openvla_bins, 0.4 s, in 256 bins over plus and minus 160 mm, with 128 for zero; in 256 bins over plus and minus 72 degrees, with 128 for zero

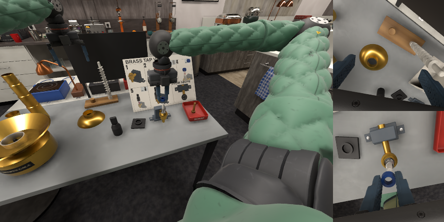R -17 -60 549, -1 78 62, 95 -19 25, 23. L -456 -246 609, 0 78 63, 77 -40 50, 110. Camera 475, 0 -78 -63

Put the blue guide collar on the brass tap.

129 131 131 128 128 128 40 128 128 128 128 128 128 255
